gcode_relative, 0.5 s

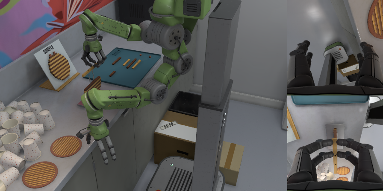R 501 115 189, 0 -1 -100, -100 0 0, 6, tips 18 -11 130, 18 11 130, -18 11 131, -18 -12 131. L 251 518 43, 0 0 -100, 87 -50 0, 126, tips 18 74 147, 18 -74 147, -18 -74 147, -18 74 147. Base. Camera -308 1288 940, 34 -75 -56, -92 -40 -3

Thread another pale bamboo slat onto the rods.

T1 G91 G1 X-0.8 Y0.8 Z-12.4 A0.0 B0.0 C0.0 S0.0
